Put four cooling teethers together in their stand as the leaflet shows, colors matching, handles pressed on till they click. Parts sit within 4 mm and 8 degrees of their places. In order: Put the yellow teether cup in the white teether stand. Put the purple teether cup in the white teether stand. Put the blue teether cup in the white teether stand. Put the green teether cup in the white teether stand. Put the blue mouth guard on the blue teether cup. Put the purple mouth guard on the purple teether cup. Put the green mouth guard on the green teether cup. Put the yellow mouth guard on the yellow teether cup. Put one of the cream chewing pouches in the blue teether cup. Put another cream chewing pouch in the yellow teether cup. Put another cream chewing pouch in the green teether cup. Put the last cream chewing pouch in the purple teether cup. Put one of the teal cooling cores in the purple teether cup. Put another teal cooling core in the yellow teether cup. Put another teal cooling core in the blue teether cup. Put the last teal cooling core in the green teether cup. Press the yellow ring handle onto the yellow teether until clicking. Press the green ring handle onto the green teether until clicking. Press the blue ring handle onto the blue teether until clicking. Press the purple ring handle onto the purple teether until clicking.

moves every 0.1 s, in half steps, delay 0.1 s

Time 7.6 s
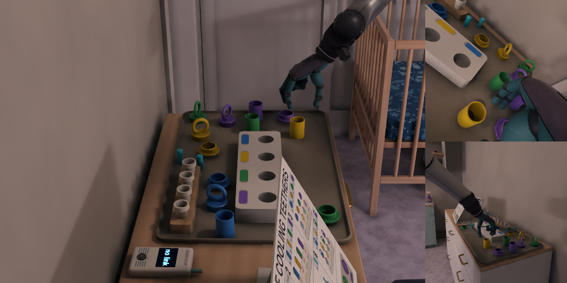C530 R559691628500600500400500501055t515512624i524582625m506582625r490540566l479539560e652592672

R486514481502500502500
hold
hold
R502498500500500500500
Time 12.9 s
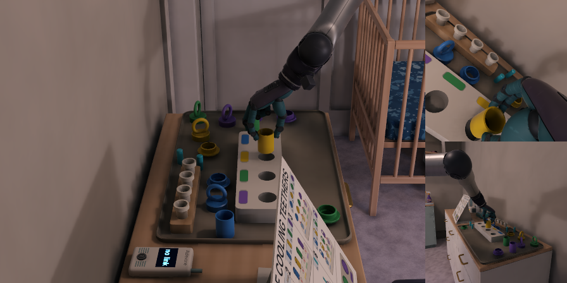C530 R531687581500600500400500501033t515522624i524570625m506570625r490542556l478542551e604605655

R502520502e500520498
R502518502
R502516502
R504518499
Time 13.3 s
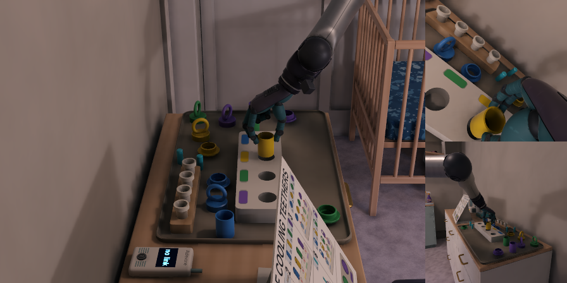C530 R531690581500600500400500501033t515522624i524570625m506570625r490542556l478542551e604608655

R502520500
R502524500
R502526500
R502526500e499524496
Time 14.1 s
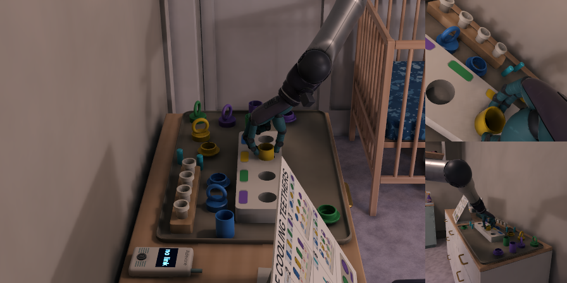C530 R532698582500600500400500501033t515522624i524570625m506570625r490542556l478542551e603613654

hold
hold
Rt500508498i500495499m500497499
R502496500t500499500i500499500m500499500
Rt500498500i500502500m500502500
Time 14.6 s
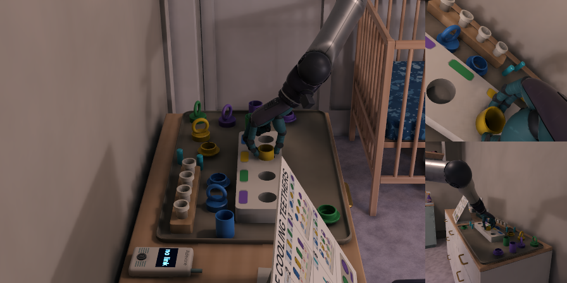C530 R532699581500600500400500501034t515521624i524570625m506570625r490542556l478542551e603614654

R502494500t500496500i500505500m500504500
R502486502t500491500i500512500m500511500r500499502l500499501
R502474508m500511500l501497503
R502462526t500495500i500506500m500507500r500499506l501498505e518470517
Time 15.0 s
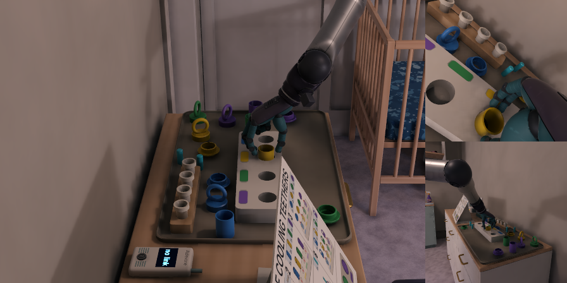C530 R532697582500600500400500501048t515515624i524578626m506577625r490541557l478541552e603613654

R501456551l500499503e532462526
R501460582l500500502
R500466604r500500502l500500502e562450542
R499474619r500500502e568452539
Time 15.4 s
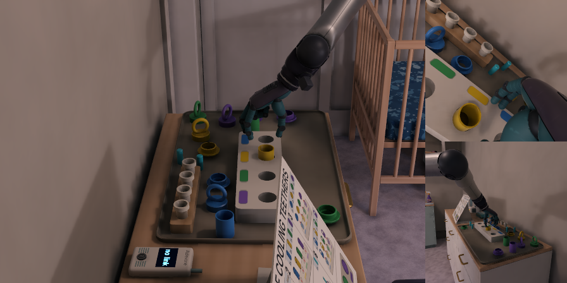C530 R531691589500600500400500501055t515512624i524582626m506582625r490541562l478539555e608606658

R500480623r500500502e567454535
R500488623r500500502l501500502e561458528
R498490623r500500502e554458521
R498498625e551462518
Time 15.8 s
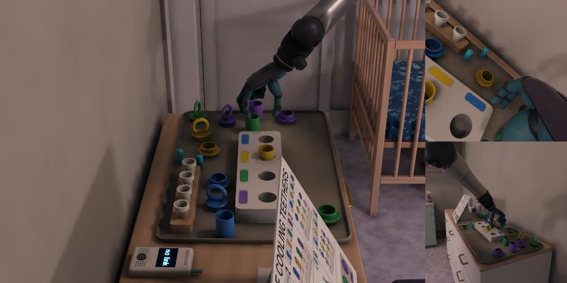C530 R531687613500600500400500501055t515512624i524582626m506582625r490541565l479539558e620598665

R498498625l500500501e541464512
R500504625e532466507
R499506621e521472504
R499512611e515484503
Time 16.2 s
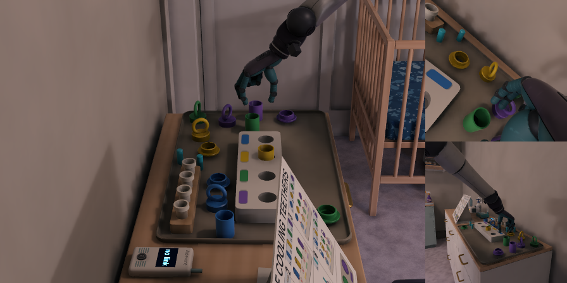C530 R530688632500600500400500501055t515512624i524582626m506582625r490541566l479539559e628591667

R499516592e511500504
R500518567
R501520543
R502514520
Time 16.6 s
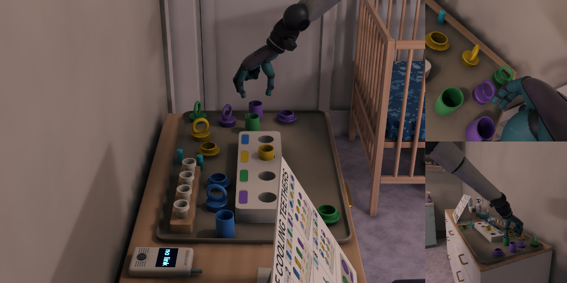C530 R530691650500600499400500501055t515512624i524582626m506582625r490541566l478539559e630590668

R501508506502500500500
R502500502
hold
hold
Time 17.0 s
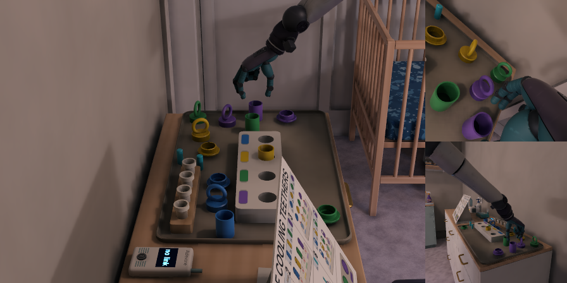C530 R530693653500600500400500501055t515512624i524582626m506582625r490541566l478539559e630592668

R502498498
hold
R501498496
R501498496
R501498496
hold
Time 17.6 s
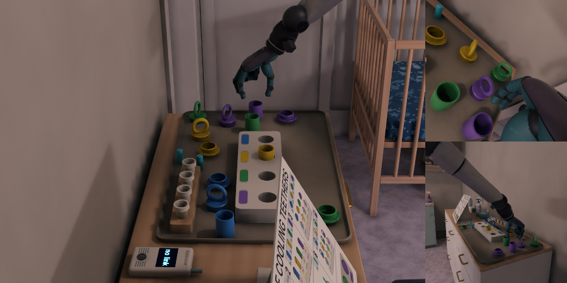C530 R530692652500600500400500501055t515512624i524582626m506582625r490541566l478539559e630592668

hold
R502508498
R502518498
R503528495
R501532496
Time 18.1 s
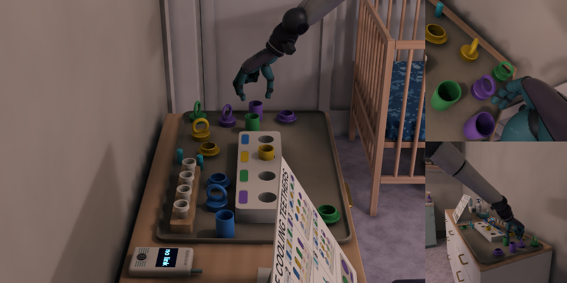C530 R530695652500600500400500501055t515512624i524582626m506582625r490541566l478539559e629592668

R502532498
R502528498
R502518500
R502510498t500505500i500495500m500495500
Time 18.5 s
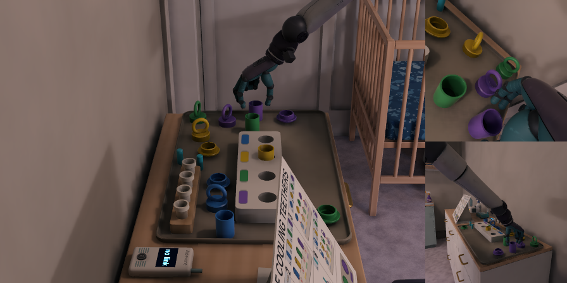C530 R530700652500600500400500501055t515512624i524582626m506582625r490541566l478539559e628596668

R502504498
R502502498t500505500i500495500
Rt500504500i500494500m500496500
Rt500504500i500494500m500496500
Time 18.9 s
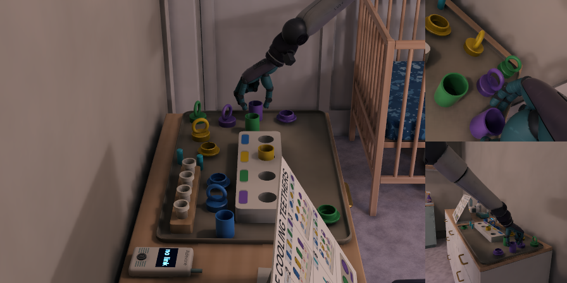C530 R530701652500600500400500501045t515516624i524577626m506577625r490541566l478539559e627597668

Rt500504500i500494500m500496500
Rt500504500i500494500m500496500
Rt500504500i500494500m500496501
Rt500499500i500499500m500496501
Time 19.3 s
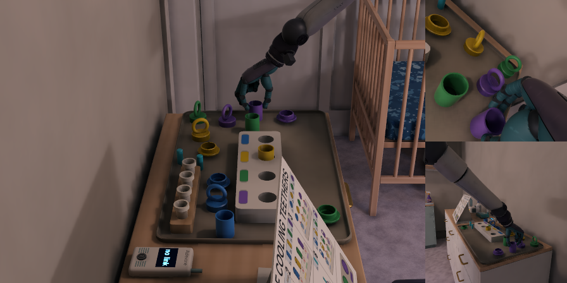C530 R530701652500600500400500501036t515520625i524570626m506572625r490541566l478539559e627597668

Rm500495500
Rt500503499i499496499m500499499
Rt501513498i499492498m500497498r500500499l500500499
Rt501519496i499490498m500495498r500500497l501500497
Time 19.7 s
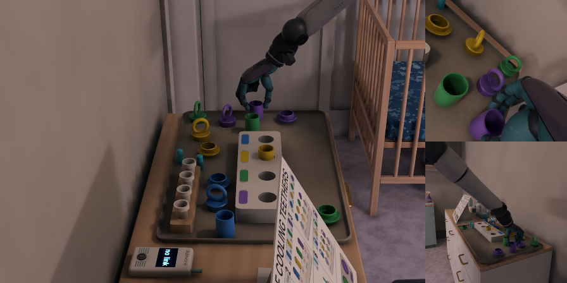C530 R530701652500600500400500501035t515519624i524569626m506569625r490541566l478539559e627597668

Rm500494498
R503490497t502517497m500493498r500500497
R503476497t502517497i498490498r500500497l501501498e509490502
R502452500l501501498e515476503
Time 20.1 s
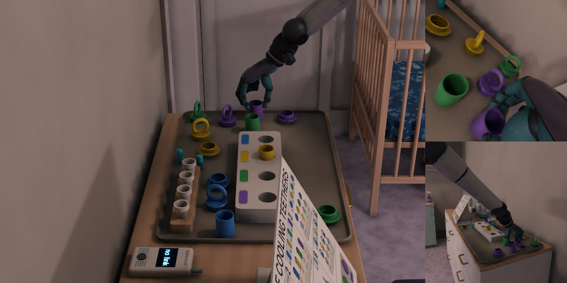C530 R530701652500600500400500501033t515521624i525568626m506569625r490540563l479539556e627597668

R502426498t502518496i498489497r500500497l500500498
R502412479500498500500m500492498l500500498
R502412442500494500500t502519496r500501497l500500498
R501430408500490500500l500501498
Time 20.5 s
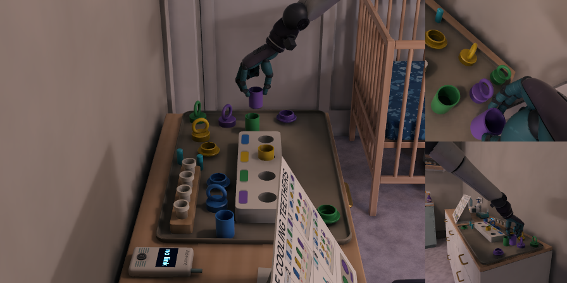C530 R530688650500600500400500500033t515521624i524568626m507569625r490540560l479540554e630590668

R499450382500490500500t502520495i498489497m499492497r500501498l500501498e476462483
R500468369500488500500t502521495i498488497m499491497r500501498e470482484
R502478365500488500500l500501499e464498485
R501484363500488500500t502523494i498487496r500501499e458508485
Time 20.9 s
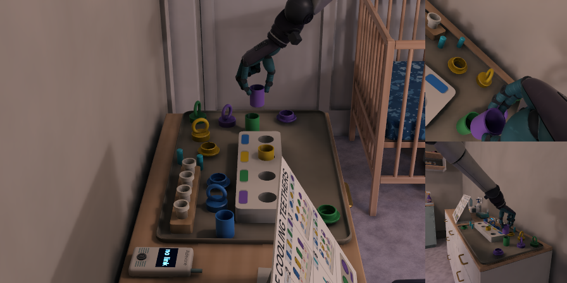C530 R529680630500600500400500494032t515521624i524568626m506569625r490542557l478541551e627582665

R501490363498490500500r500501499e449514480
R501496363498490500500e444520479
R499498363500488500500e434524471
R499500363500488500500e432528468
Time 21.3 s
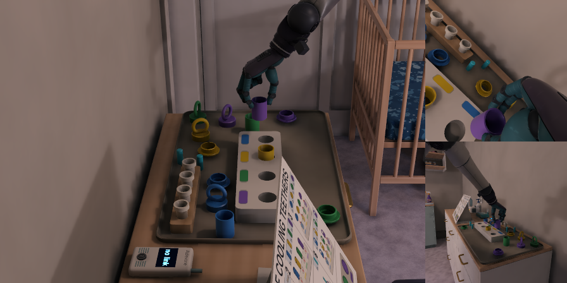C530 R529679606500600500401500487032t515521624i524568626m506569625r490543556l478541551e619584662

R499500363500488500500e428528462
R502502365500488500500e425532455
R502504365500488500500e424530449
R502508365500490500500e422530441
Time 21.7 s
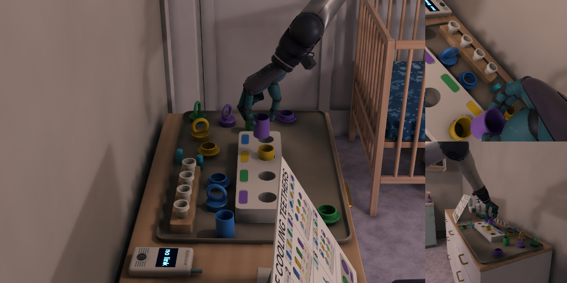C530 R529679582500600500402500480032t515521624i524568626m506569625r490543556l478541551e606589655

R502510365500490502500e419530429
R502512365500490502500e422532425
R500514365500488502500e425532418
R501518373500488500500e433534418
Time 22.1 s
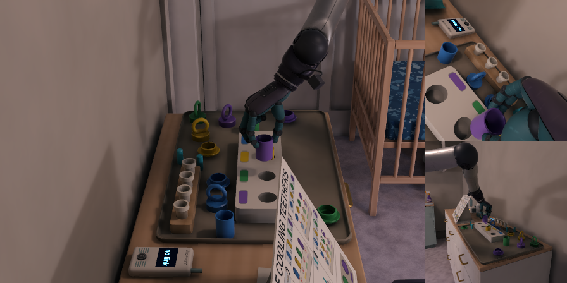C530 R529681559500600500404500473032t515521624i524568626m506569625r490543556l478541551e592594644

R500520385500490500500e442532420
R503522407498492500500e454528430
R502522434e468526447
R502520463500496500500e481522469
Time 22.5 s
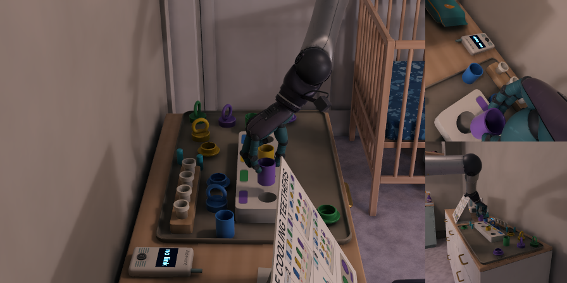C530 R528685539500600500405500468032t515521624i524568626m506569625r490543556l478541551e582600630

Re493512487
R501502496
hold
hold
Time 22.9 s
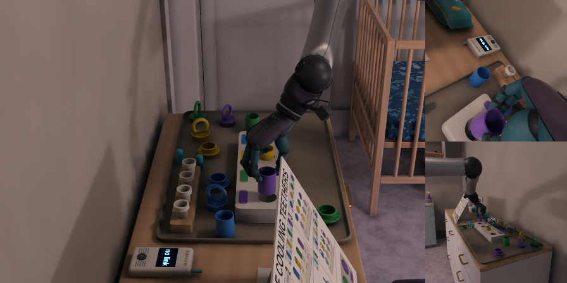C530 R528687536500600500406500467032t515521624i524568626m506569625r490543556l478541551e579602626

hold
hold
hold
R503498505
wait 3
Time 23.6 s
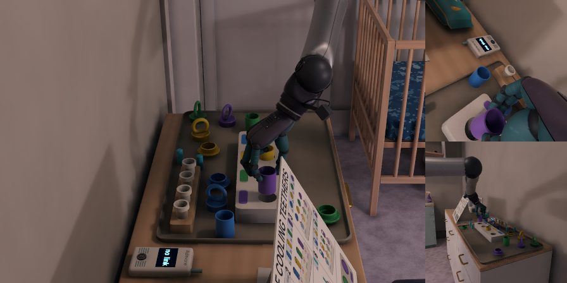C530 R528687536500600500406500467032t515521624i524568626m506569625r490543556l478541551e580602626

hold
R504506499
R503514497
R503520497
R502520498
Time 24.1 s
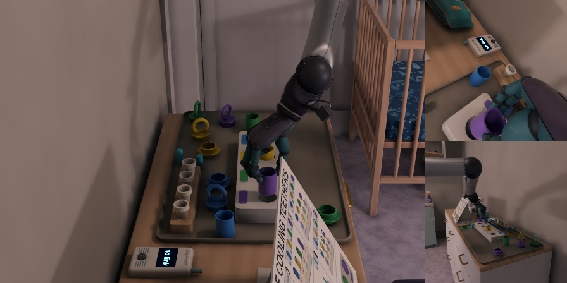C530 R529688536500600500406500467032t515521624i524568626m506569625r490543556l478541551e579603626

R500518500
R500516502
R502520502
R502524502e500522498
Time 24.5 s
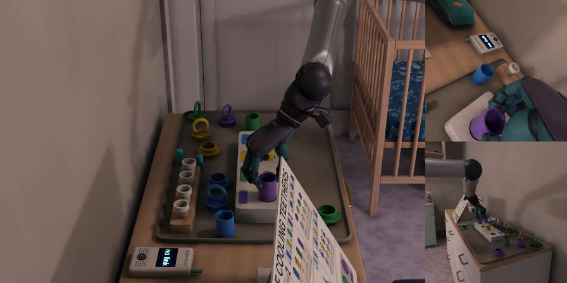C530 R528692536500600500406500467032t515521624i524568626m506569625r490543556l478541551e579605625

R502526502e502528502
R502524502e502526502
R502520502e499516496
R502516502
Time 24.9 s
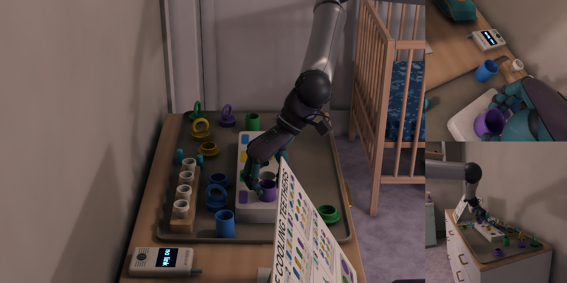C530 R529696536500600500406500467032t515521624i524568626m506569625r490543556l478541551e579609625

R502508500
hold
hold
hold
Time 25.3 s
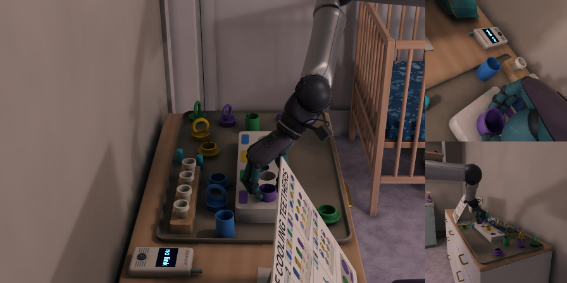C530 R529698536500600500406500467032t515521624i524568626m506569625r490543556l478541551e579610624

R502498502t500511498i499493499m500496499
Rt500499500i500499500m500499500
R502496502t500498500i500502500m500502500
R502494502t500496500i500504500m500504500
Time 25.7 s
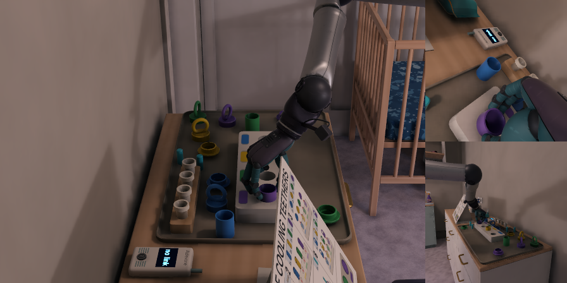C530 R529698536500600500406500467034t514520624i524569626m506569625r490543556l478541551e579610624

R502486502t500491500i500513500m500512500r500499502l500499501
R500474500t501490500i500513500m500512500r500497503l501497503
R490460494500496500500t501495500i500509500m500508500r500498506l501498505
R478450482500490500500r500499504e494468489
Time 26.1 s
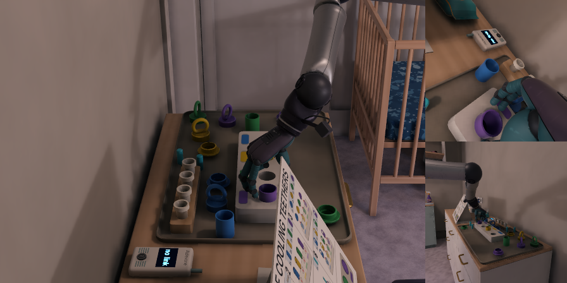C530 R528696536500600500406500467055t515510625i524581626m506581626r490541558l479539553e579608625

R456454465498484500500t500502500r500500503l500500502
R435464446498480500500r500500502l500500502
R421480435498476500500m501500500r500500502e469492431
R418492432500476502500i500499500r500500502e471504422
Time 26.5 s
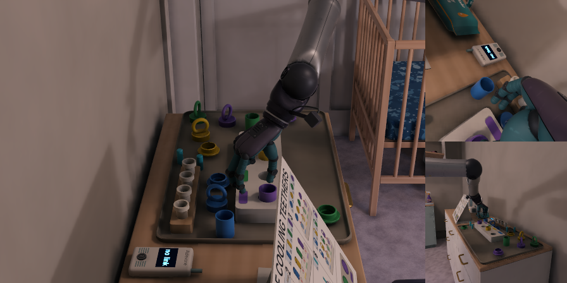C530 R520689529500600500410500457055t515512625i524582626m506582626r490540563l479539557e577603620

R425504438500478502500r500500502l500500502e476518425
R438514448498482502500r500500502e482532436
R456518465498486500500r500500502e490532455
R475522481498490500500l501500501
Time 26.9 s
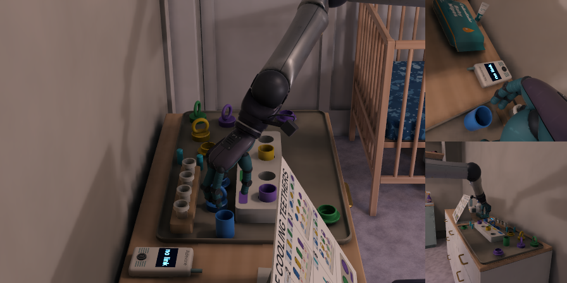C530 R507690518500600500416500446055t515512625i524582626m507582625r490540565l478539559e572605607

R488514492
hold
hold
hold
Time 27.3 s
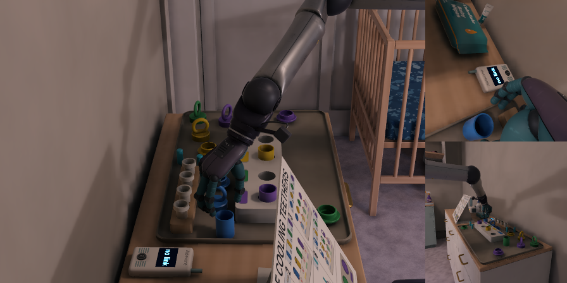C530 R504693516500600500418500443055t515512625i524582626m507582625r490540566l479539559e572608603

R503508503
R503518503500500502500
R503528503
R502532502
R502532502
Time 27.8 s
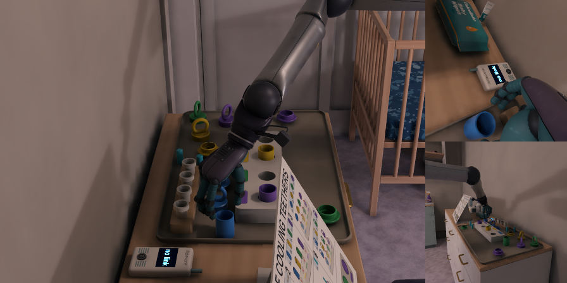C530 R504695516499600500418500443055t515512625i524582626m507582625r490540566l479539559e572610603

R504528501
R502518502
R502510502t500505500i500495500m500495500
R502504502
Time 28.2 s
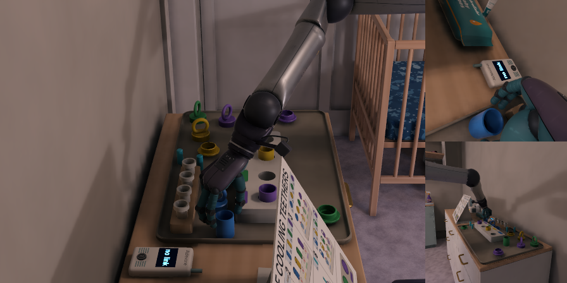C530 R504701516499600500418499443055t515512625i524582626m507582625r490540566l479539559e572613601

R503502503i500495500m500495500
Rt500504500i500494500m500495500
Rt500504500i500493500m500495500
R502498502t500504500i500493500m500495500
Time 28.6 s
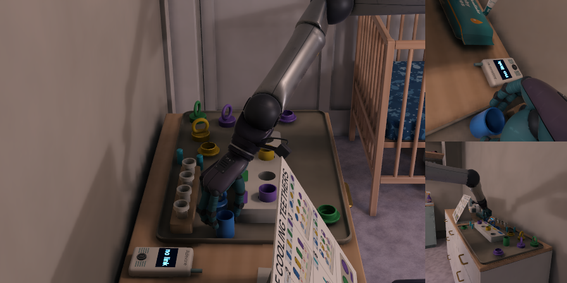C530 R504702516499600500418499443044t515517625i524575626m507576625r490540566l479539559e572613601

Rt500504500i500493500m500495500
Rt500501500i500497499m500495500
Rt500500499m500494500
Rt500505499i499495499m500498499
